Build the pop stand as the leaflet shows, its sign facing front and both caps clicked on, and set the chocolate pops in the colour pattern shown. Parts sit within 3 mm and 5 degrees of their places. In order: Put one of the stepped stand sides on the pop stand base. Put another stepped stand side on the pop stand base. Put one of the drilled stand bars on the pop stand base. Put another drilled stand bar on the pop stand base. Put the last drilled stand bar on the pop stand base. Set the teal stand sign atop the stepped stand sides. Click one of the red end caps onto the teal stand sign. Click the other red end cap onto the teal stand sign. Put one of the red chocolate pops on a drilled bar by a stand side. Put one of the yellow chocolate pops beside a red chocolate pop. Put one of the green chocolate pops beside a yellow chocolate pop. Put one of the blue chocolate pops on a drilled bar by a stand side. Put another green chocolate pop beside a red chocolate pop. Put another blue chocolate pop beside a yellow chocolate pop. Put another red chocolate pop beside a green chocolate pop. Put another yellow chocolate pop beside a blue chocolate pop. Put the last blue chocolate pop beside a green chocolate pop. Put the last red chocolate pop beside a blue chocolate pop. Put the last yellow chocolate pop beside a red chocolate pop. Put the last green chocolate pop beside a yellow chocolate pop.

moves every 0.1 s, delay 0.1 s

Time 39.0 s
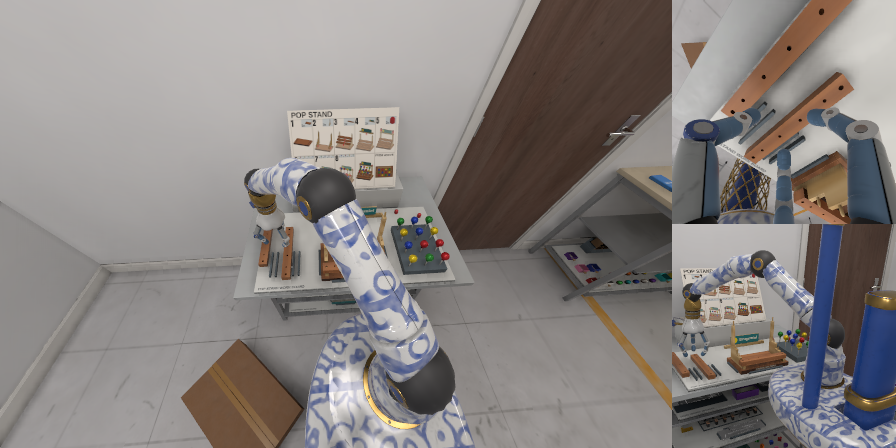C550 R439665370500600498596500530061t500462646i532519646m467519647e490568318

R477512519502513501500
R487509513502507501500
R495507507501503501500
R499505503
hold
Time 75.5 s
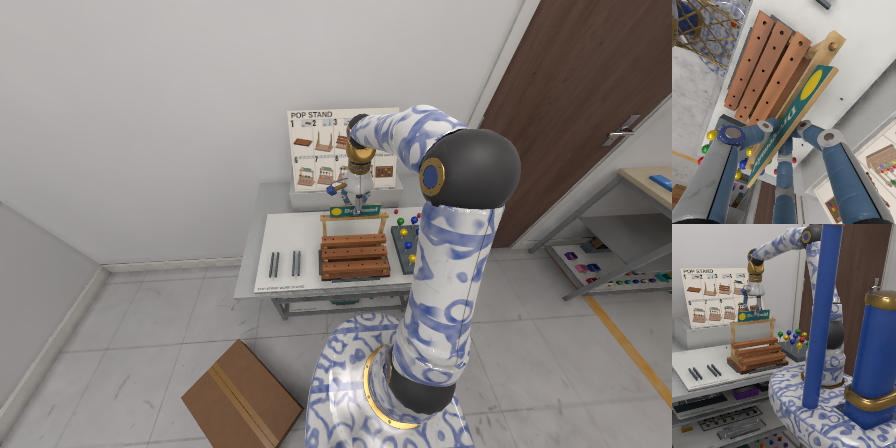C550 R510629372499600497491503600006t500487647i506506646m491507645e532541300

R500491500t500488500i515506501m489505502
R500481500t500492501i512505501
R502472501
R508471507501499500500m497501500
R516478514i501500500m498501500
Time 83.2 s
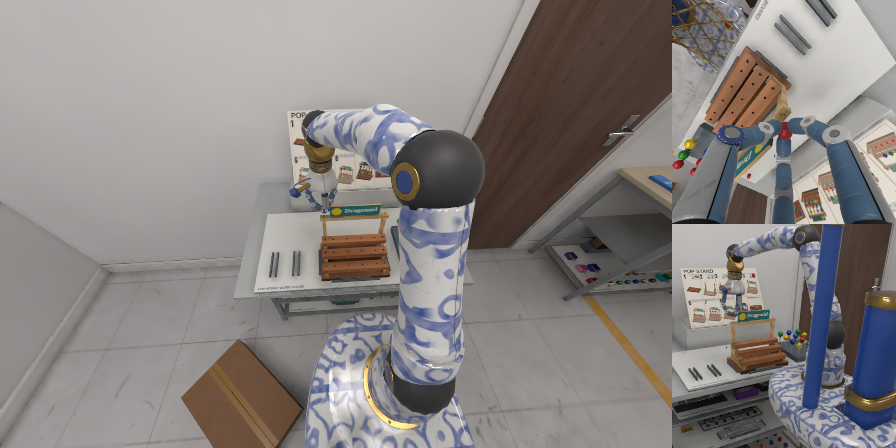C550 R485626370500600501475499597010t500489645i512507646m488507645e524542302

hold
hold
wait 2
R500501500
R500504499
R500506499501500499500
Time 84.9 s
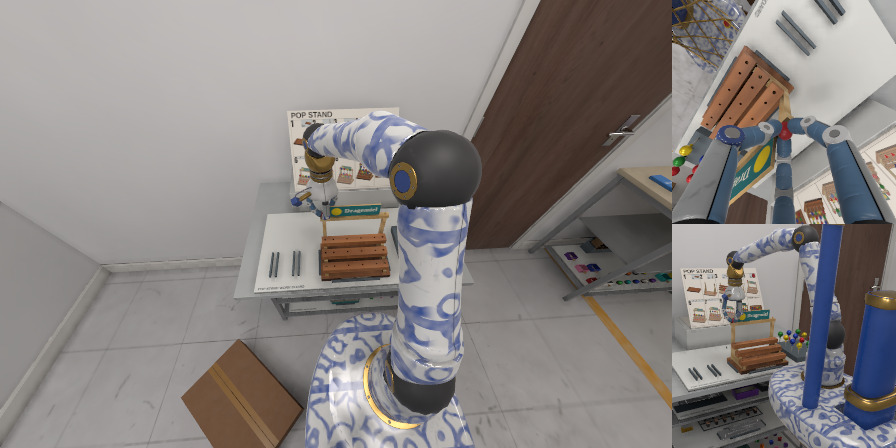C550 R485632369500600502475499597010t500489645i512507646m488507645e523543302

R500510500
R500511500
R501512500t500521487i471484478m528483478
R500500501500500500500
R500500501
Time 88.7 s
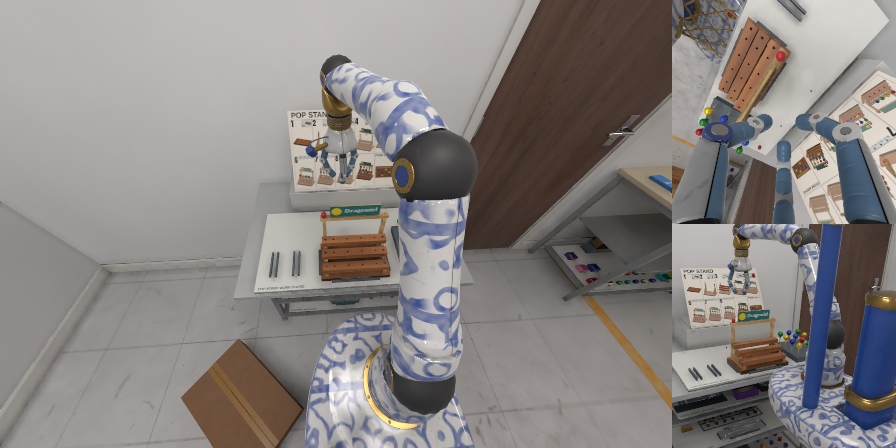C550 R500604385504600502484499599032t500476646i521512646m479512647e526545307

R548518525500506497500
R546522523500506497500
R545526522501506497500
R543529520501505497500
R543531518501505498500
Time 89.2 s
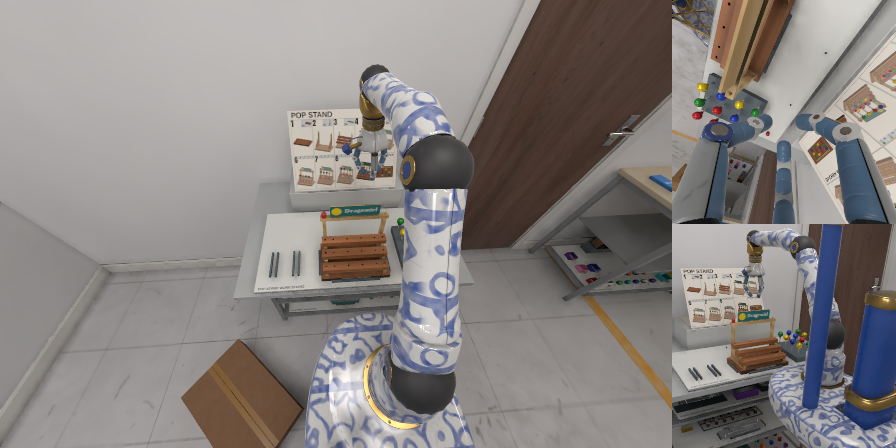C550 R524613398508600500494500600032t500476646i521512646m479512647e532552317

R543532517501505498500
R542533517501505498500
R541535516501505497500
R541536515501505497500
R540536514501504498500
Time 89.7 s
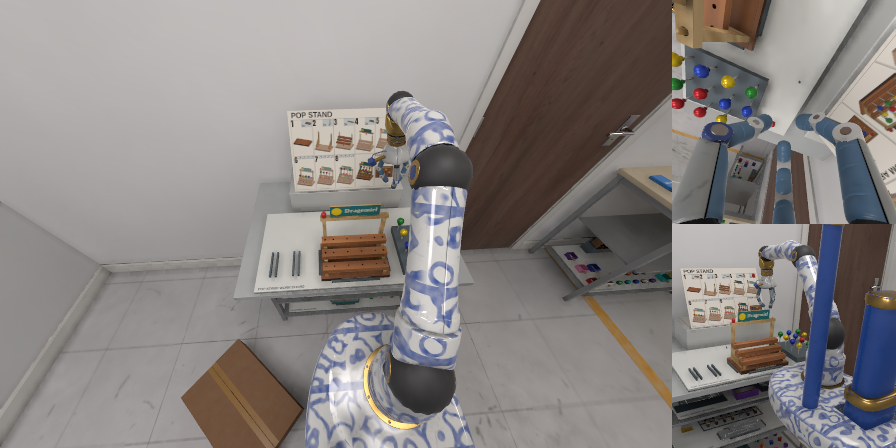C550 R546630407512599500503500600032t500476646i521512646m479512647e539562326

R540538513501503499500
R539539511501503498500
R539539510
R538540509501501499500
R537540506
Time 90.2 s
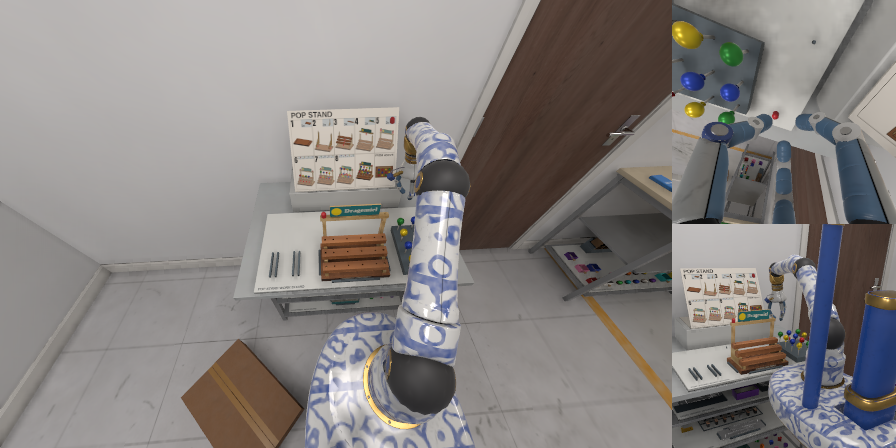C550 R567650414514599500509499600032t500476646i521512646m479512647e547575334

R535540503
R529535498
R522528493
R512519492
R505511494
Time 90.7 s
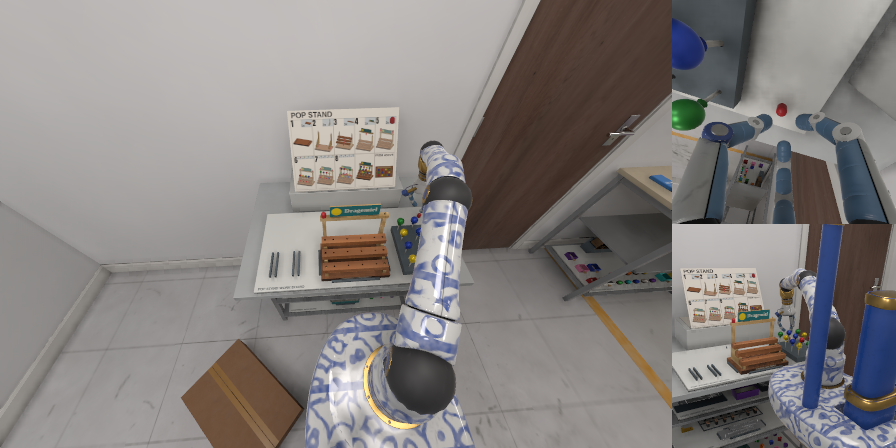C550 R583669414514599500510499600032t500476646i521512646m479512647e555587338

R500505497
R499502499
hold
hold
hold
R499502501501500501500
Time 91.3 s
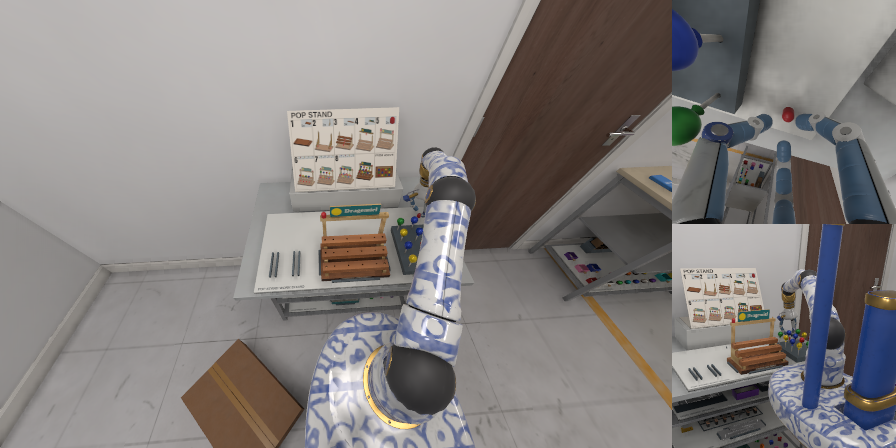C550 R585672413515599500510498600032t500476646i521512646m479512647e556586337

R498506501
R498512501
R498515501
R499513501
R500509501501500501500
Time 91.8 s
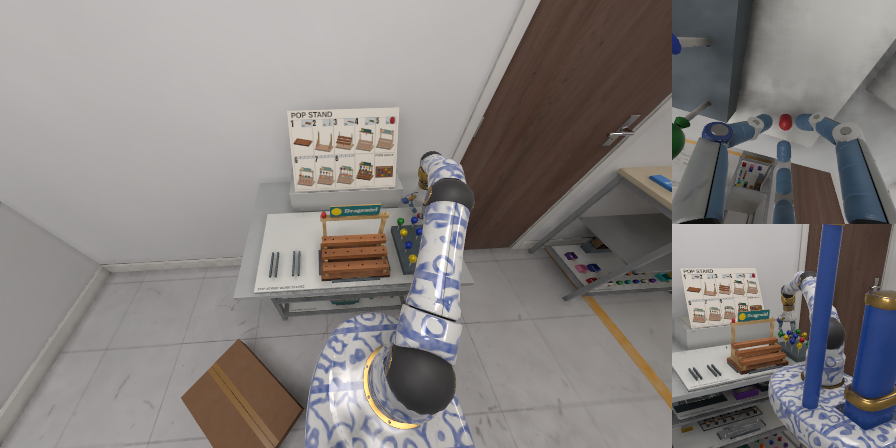C550 R584677413514599501510498600032t500476646i521512646m479512647e557588338

hold
R500501500
hold
hold
Rt500502500i498499500m503499500
Rt500505500i496498500m505498500
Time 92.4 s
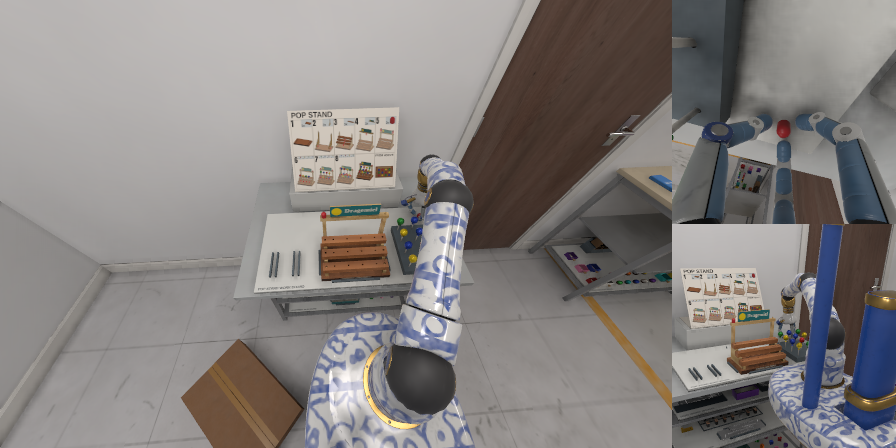C550 R584679414513599502510497599032t500476646i521512646m479512647e557589338

Rm505497500
Rt500505500i496498500m505497500
Rt500505500i496498500m505497500
Ri496498500m505497500
Rt500505500i496498500m505497500
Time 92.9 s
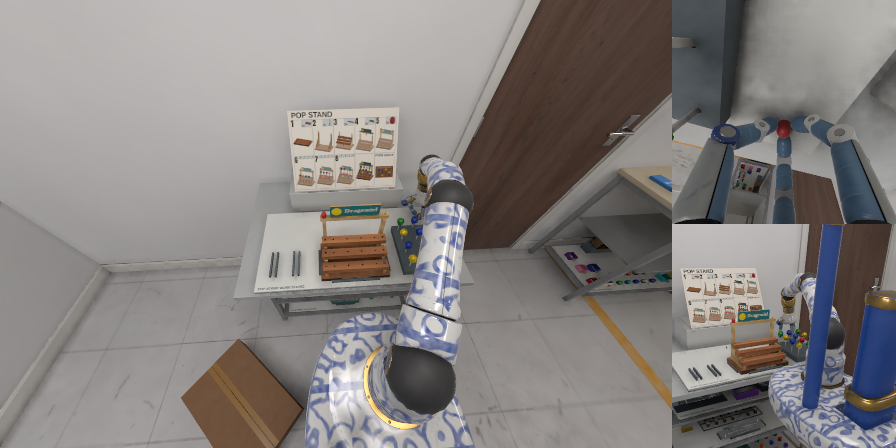C550 R584679414513599502510497599018t500484646i515509646m486508647e557589338

Rt500505500i496497500m503498499
Rt500504498i495497497m506496496
Rt500513492i483490489m518489488
Rt500517489i478487484m524486483
Ri479488486m522487485
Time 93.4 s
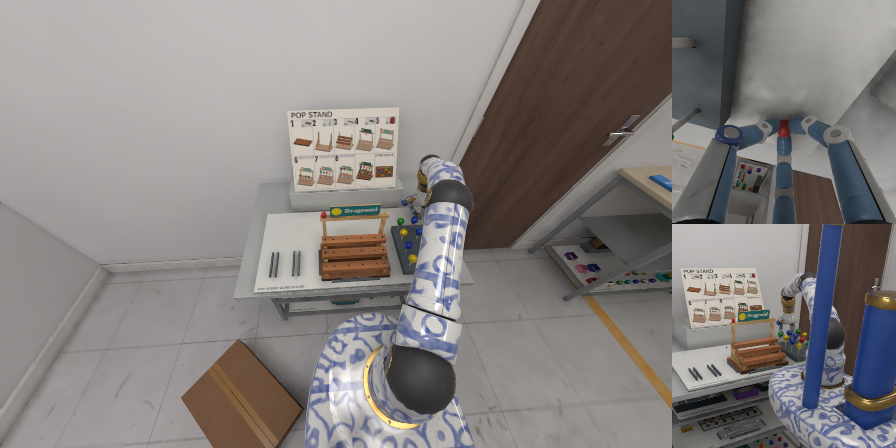C550 R584679413513599502510497599012t500486646i512507646m489507646e557589338

R500499500
R500495499t500516491e503497498
R499489499e502493496
R496479495e499484494
R490470492e495474490
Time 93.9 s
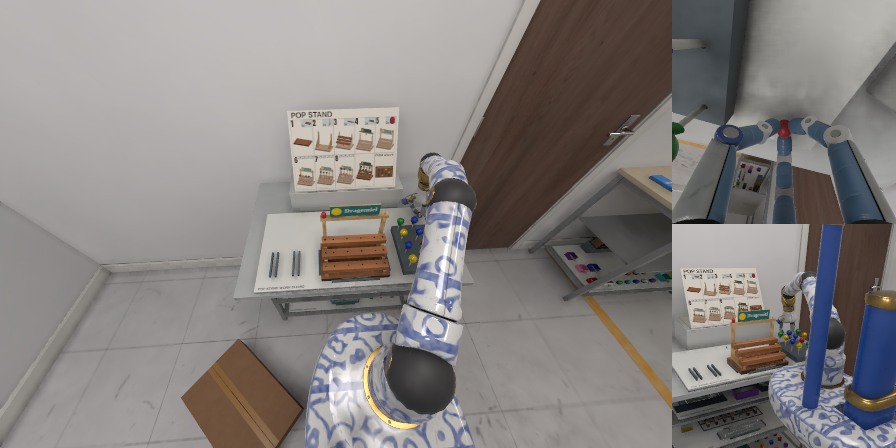C550 R583676413513599502510497599011t500487646i512507646m489507646e557588338

R482463486t500517490i478487485m522486484
R475460480
R470460476t500520488i476486482m525484481
R468461474499500500500t500522487i473484480m527483479
R467463473t500523486i472484478m529482477
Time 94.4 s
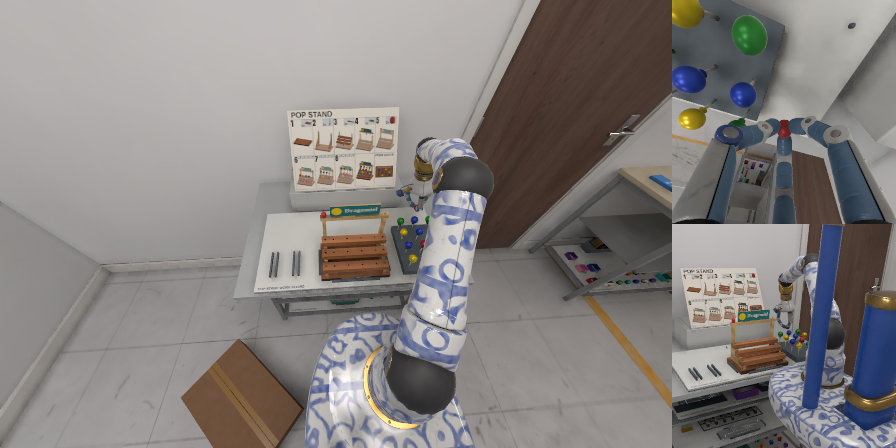C550 R572657404513599503509496599011t500487646i512507645m489507646e552568329

R466465473
R465466472m528482477
R464467472
R463468471
R462469471
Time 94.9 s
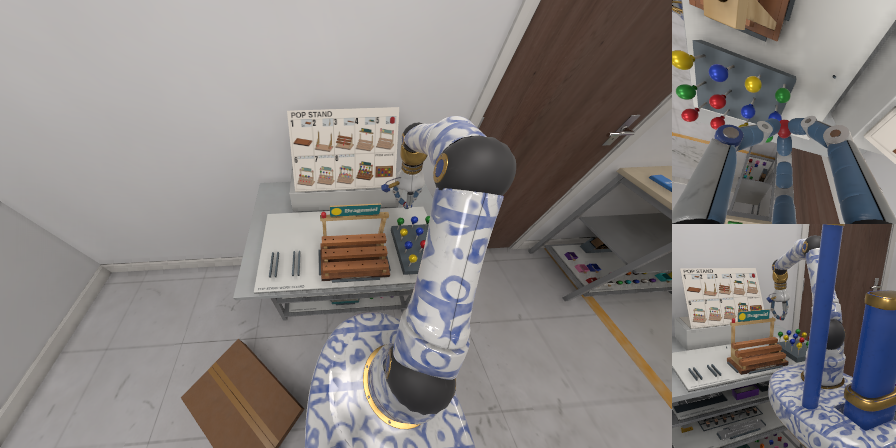C550 R554639389514599503509496599010t500487646i512507645m490507646e543550313

R463471471
R465474472
R471480476
R476486482
R485495489
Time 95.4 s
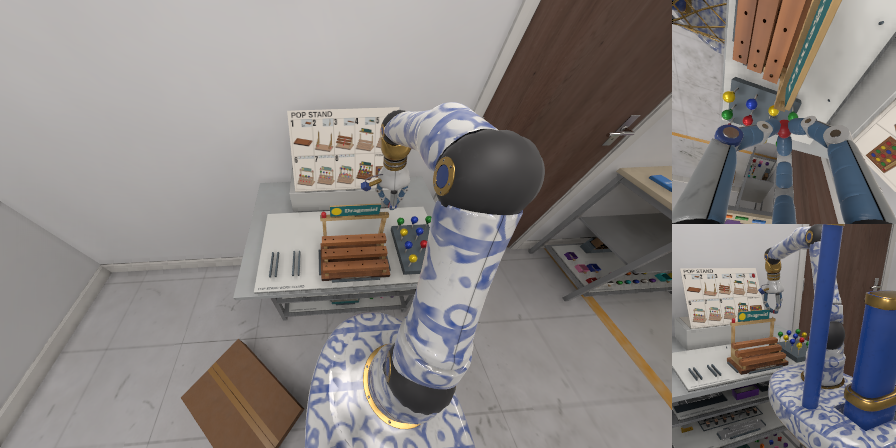C550 R537626375514599502509496600010t500487646i512507645m490507646e535540298

R493501495t500521488i475485482m525483481
R498503498t500516491i480488487m520486486
hold
hold
hold
hold
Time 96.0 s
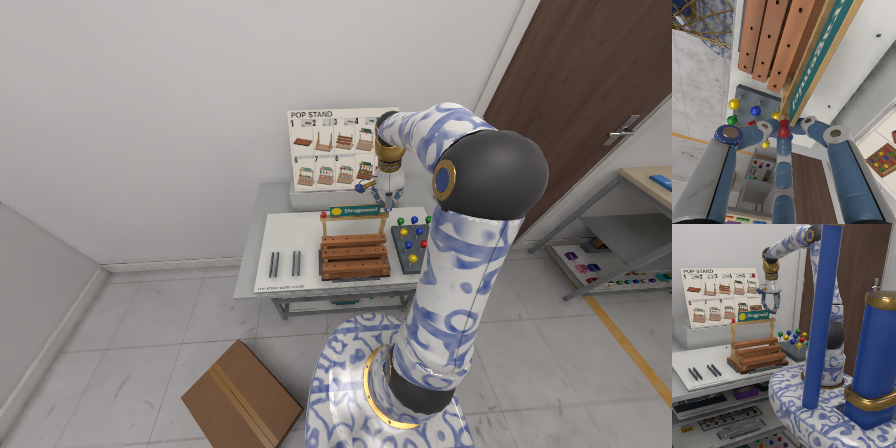C550 R534626373514599502509497600011t500486646i512507645m489506646e534539295

R500501500
R500503500
R499505500501500499500
R499506500
R500506500
R501506500
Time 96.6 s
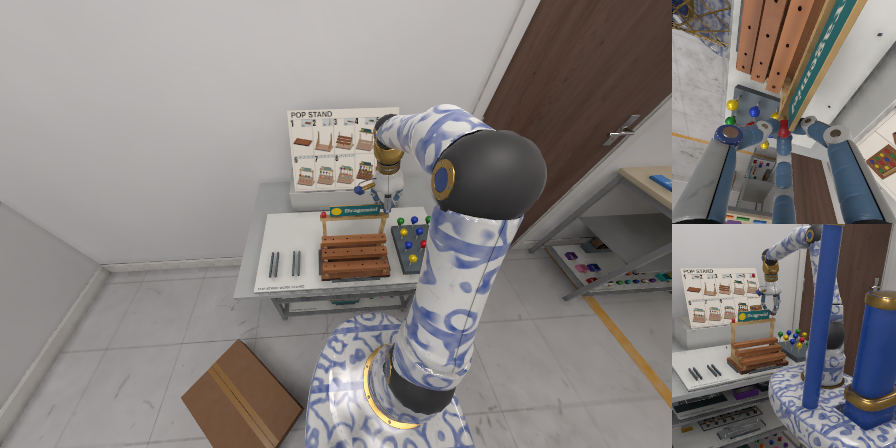C550 R534628373514599503509496599011t500486646i512507645m489506646e534539296

R500506500
R500506500
R500505500
R500505500
R500506500
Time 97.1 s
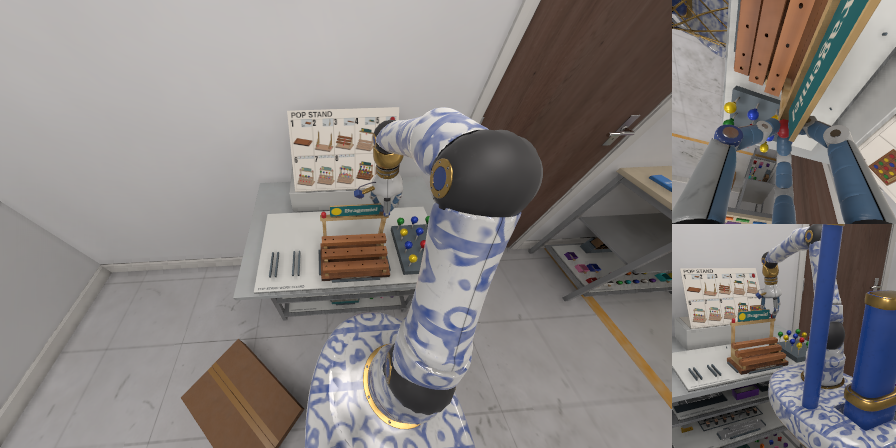C550 R534631373514599502509496599011t500486646i512507645m489506646e534540297

R500507499
R500508499t500519489i478486484m523485483
R500509500t500521487i475485482m526483480
R500511500t500523486i473483479m528482477
R500511500i473484479m530483476
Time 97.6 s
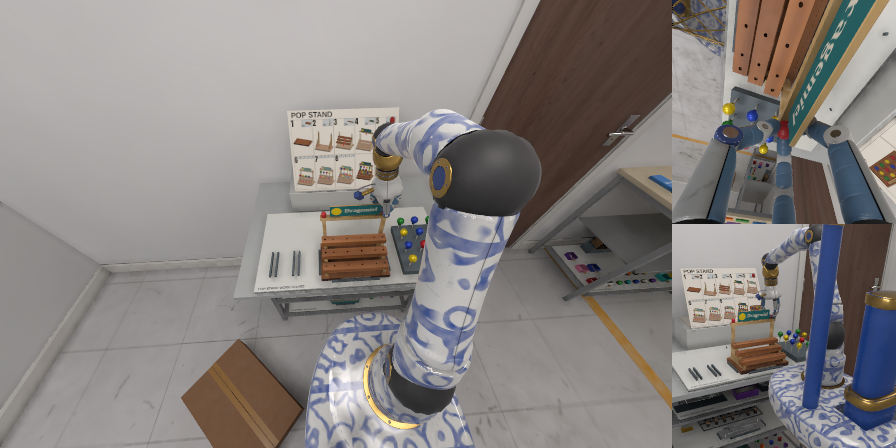C550 R534632374514599503509496599010t500487645i511507645m489506646e534540297

R500500501500500500500
hold
hold
R500501499
hold
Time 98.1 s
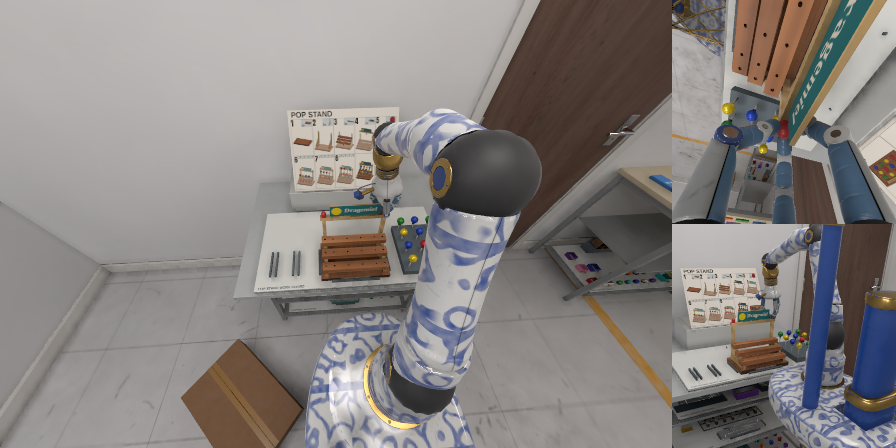C550 R534632374514599503509495599010t500487645i512507645m490507646e534540297

hold
R500501499499500500500t500517491i478487486m523486484
Rt500506497i492495496m508495496
R500500499t500499500i501500500m499500500
R500499499t500499500i501500500m499500500
R500497500t500498500i501500500m499500500
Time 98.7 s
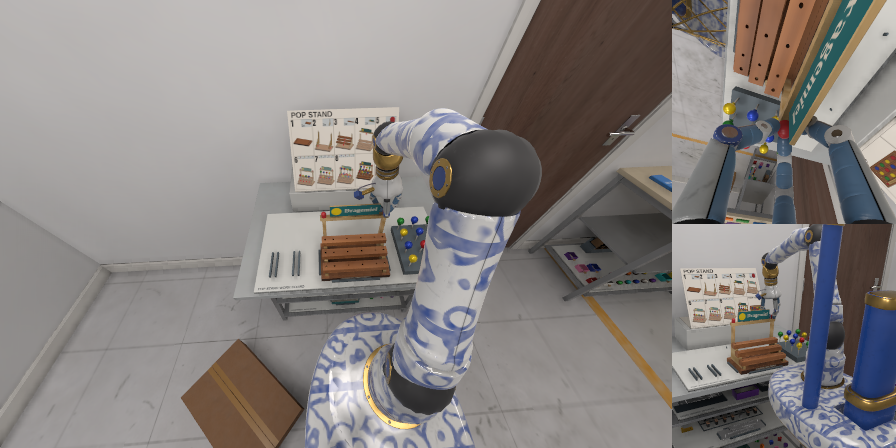C550 R534632373514599502509496599014t500486646i513509646m488508647e534540297

R501492500t500498499i501500499m499500499
R504486499500500501500t500494500i505502500m494503499
R510483497500499501500t500490501i509505501m490506500
R523490493500498502500i508504501m491505500
R535501490499497503500
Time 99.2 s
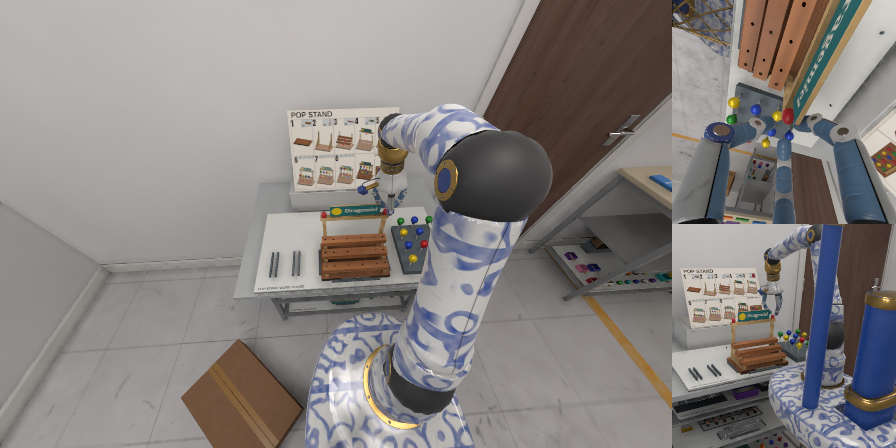C550 R537627373513599503508496600030t500477646i520512646m481512646e534539295

R543512487499496504500m498501500
R545520487499495505500t500499500
R545526486499494505500
R543530487499494505500
R539535488499494504500
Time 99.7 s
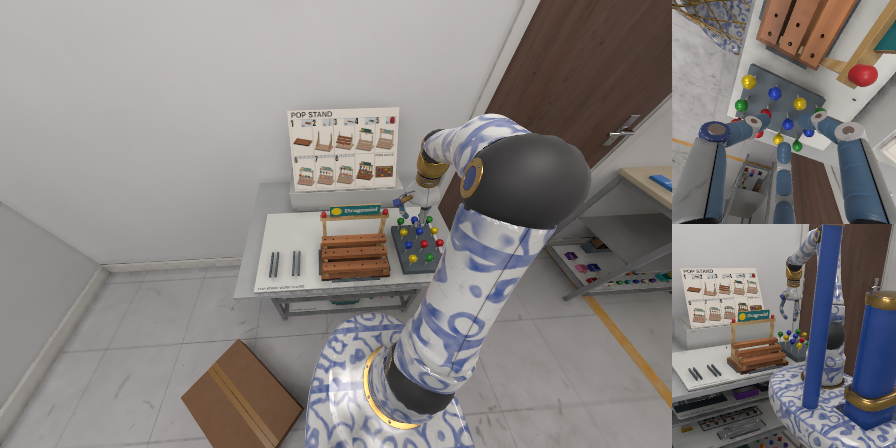C550 R559635366505600502500499600037t500474646i523513646m477513646e540538293

R533537490499495504500
R524536493499496503500
R515532496500497502500
R506524498
R501515499
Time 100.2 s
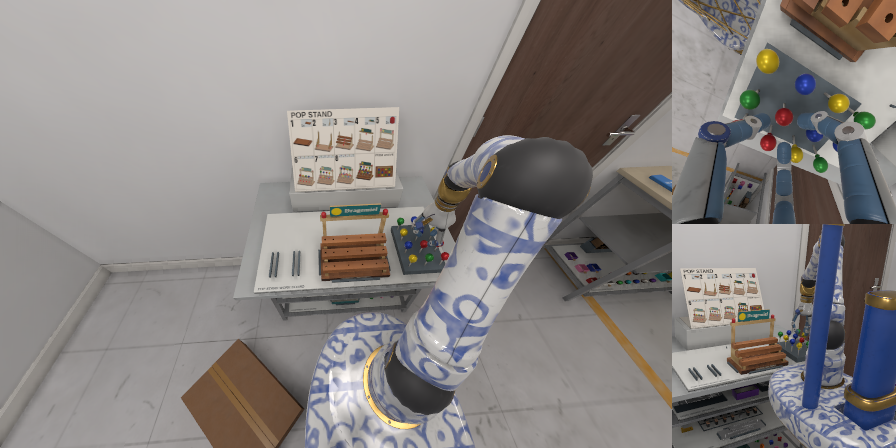C550 R572653362499600500492500600037t500474646i523513646m477513646e550543299

R500506500500500500500
R500502500
hold
hold
hold
R501502501
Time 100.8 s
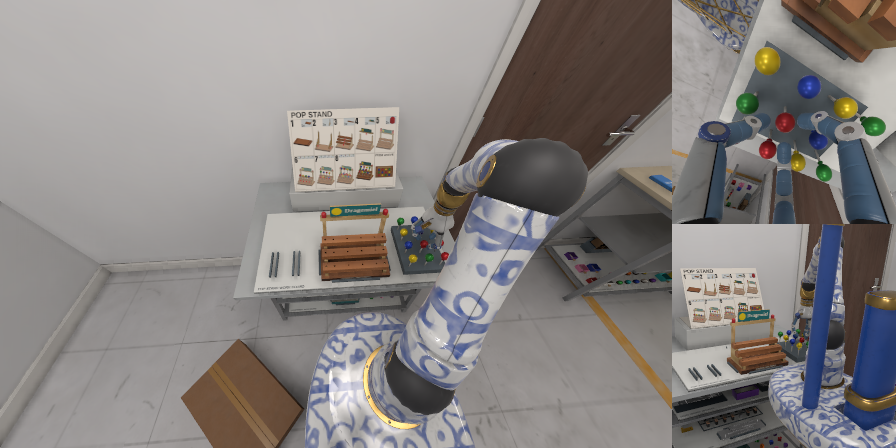C550 R572656362498600500492500600037t500474646i523513646m477513646e551544301

R501505501501500500500
R501510501
R500512501
R500511501
R500507500
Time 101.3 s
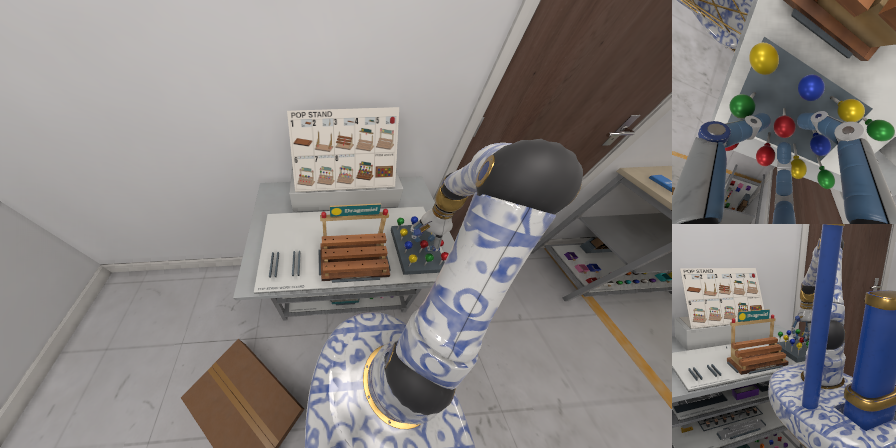C550 R572660363498600501492499600037t500474646i523513646m477513646e552546303

R500503500
hold
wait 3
R499501500t500504500i496498500m503498500
hold
Rt500504500m503498500
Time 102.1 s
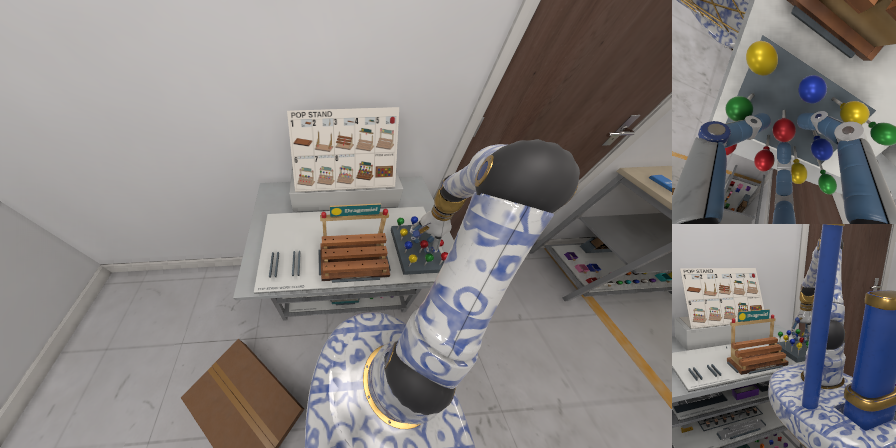C550 R572662363498600501492499600035t500474646i522513646m478513646e553546304

Rt500504500i496498500m504498500
Rt500504500m503498500
Rt500504500i497498500m504498500
Rt500502499i497498499m503498499
R500499500t500505497i492495496m508495496
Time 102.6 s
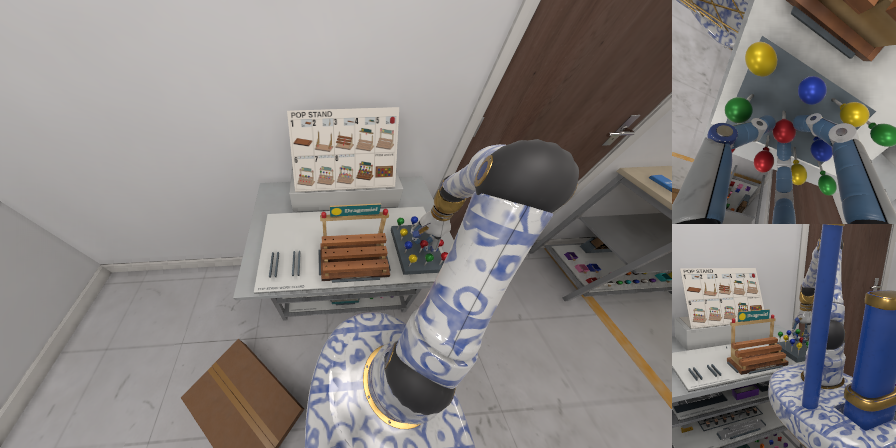C550 R572662363498600501492499600025t500480647i518510647m482511647e553546304

R500495500t500509495i487492493m513492493
R500489500t500510495
R500478500t500509496
R498468499
R488461497
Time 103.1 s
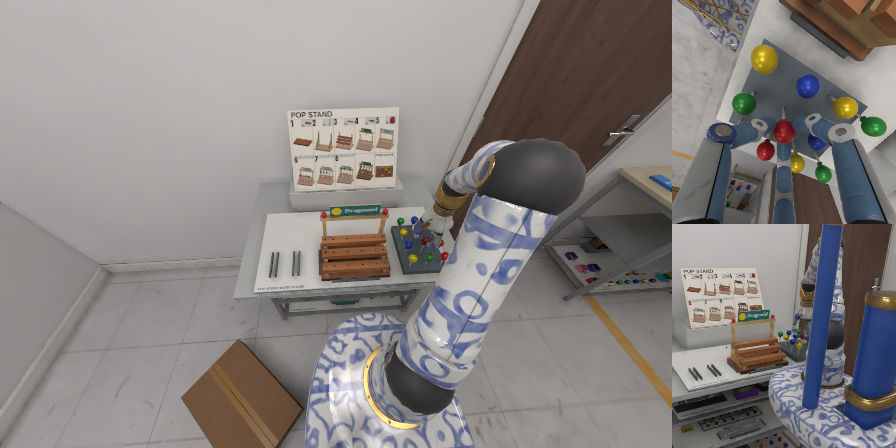C550 R572655363499600501492499600023t500481646i517509646m483510646e551545302

R476459495
R463466492
R454474489
R449483488
R446489488500500500500
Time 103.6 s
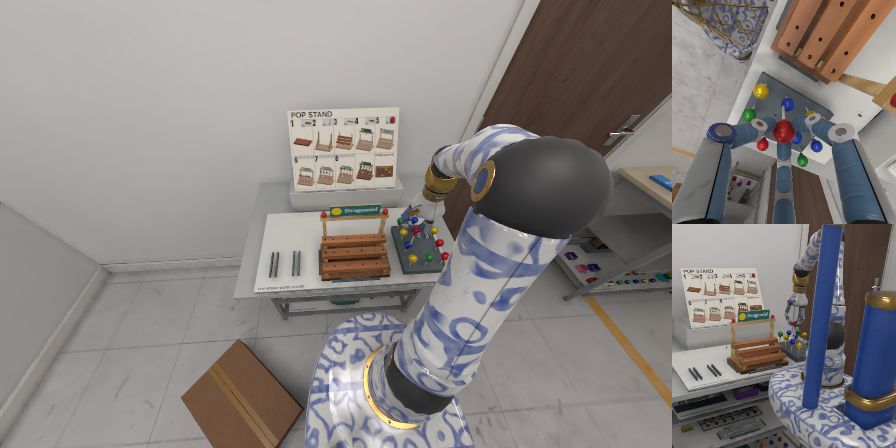C550 R555638359499600502492498600023t500481646i517509646m483510646e542538289

R446494488
R446497487
R446500487
R445503488
R446505488500500500500
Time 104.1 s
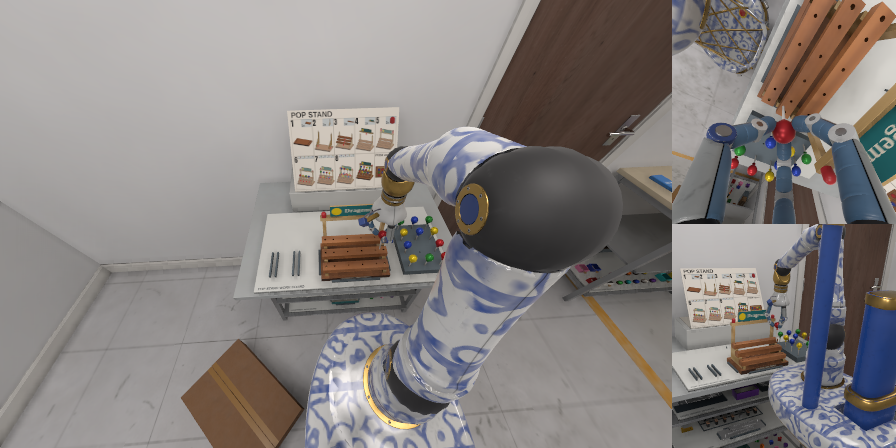C550 R527636352500600502492498600023t500481646i517509646m483510646e533534280

R447507488
R447510487
R450512488
R456515490
R467517493i487494494
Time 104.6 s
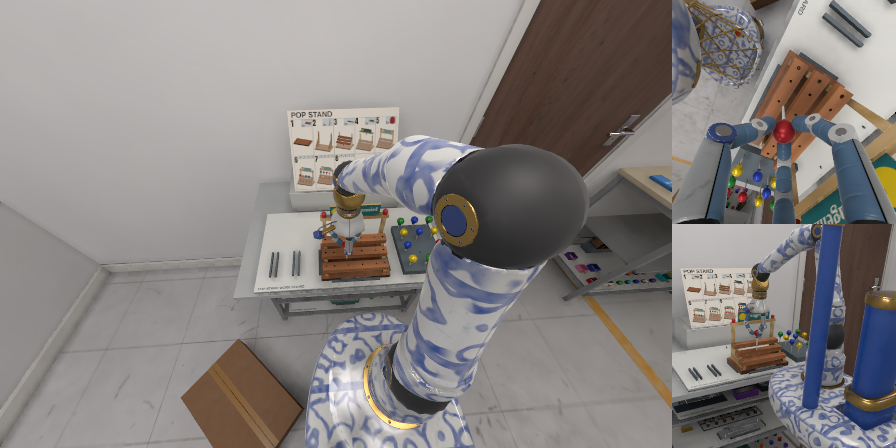C550 R500641345501600502492498600023t500481646i517509646m483510646e529535281

R481515496
R492512498
R498507499
hold
hold
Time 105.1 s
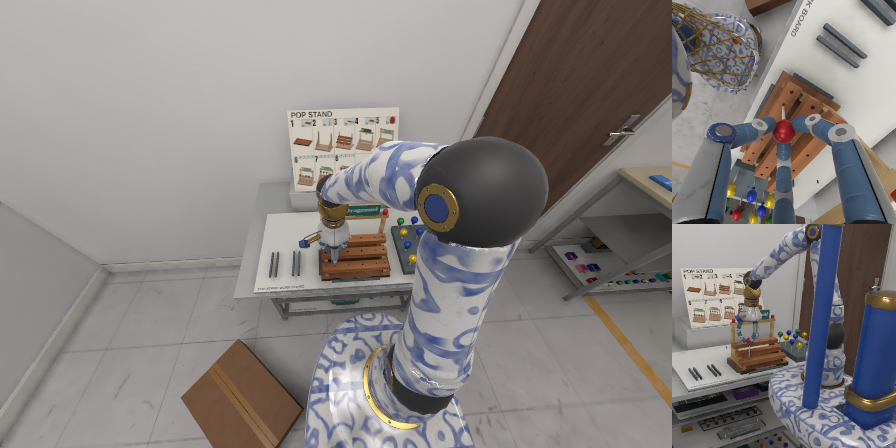C550 R493647344500600502492498600023t500481646i516510646m483510646e526536286

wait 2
R501501501
R501503502499500502500
R502504502499500503500
R502503502499500503500
R501503500
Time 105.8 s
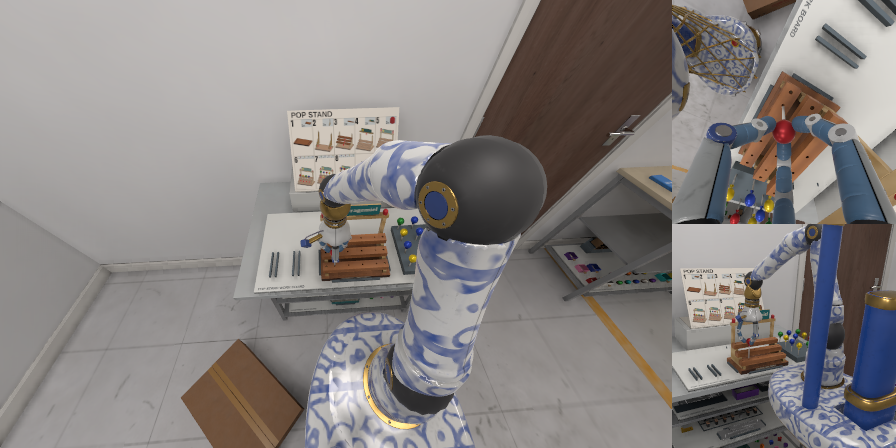C550 R493648344498600501492499600023t500481646i516510646m483510646e527536287

R500503500
hold
R500501500
R500501500
R500501500
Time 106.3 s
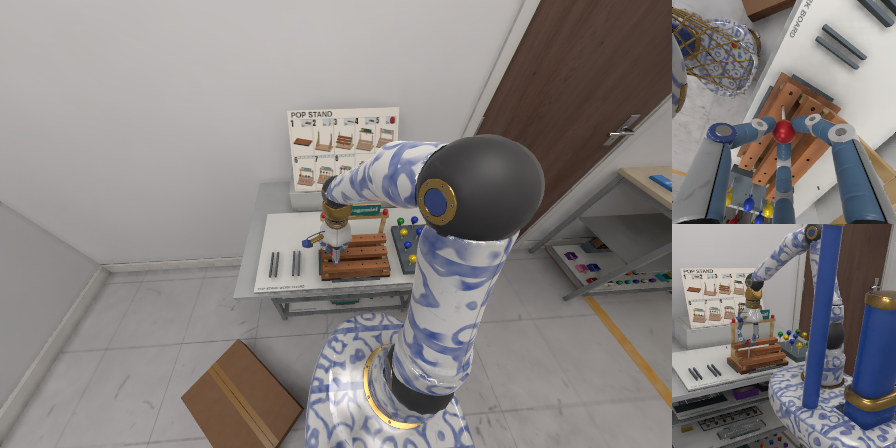C550 R494650344496600501492499600023t500481646i516510646m483510646e527537288

R500501500
R500501500
R500502500
R499504499
R499505498
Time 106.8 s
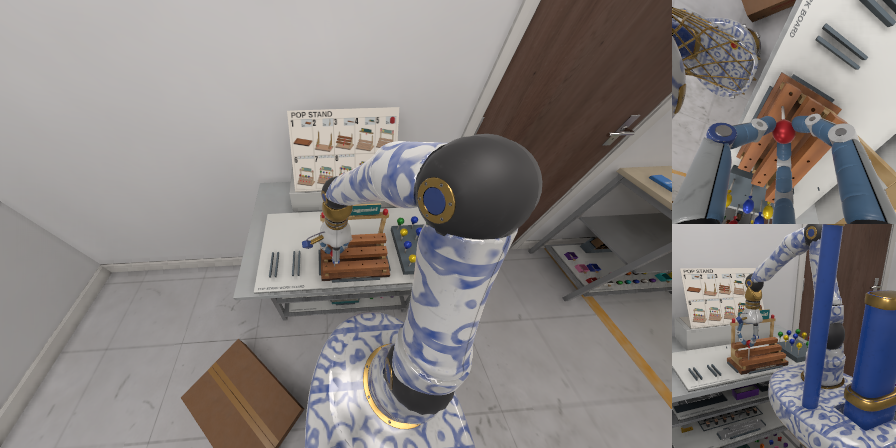C550 R494650344496600501492499600023t500481646i516510646m483510646e527537289

R499505498
R499505499
R499505500
R499504500e503501505
hold
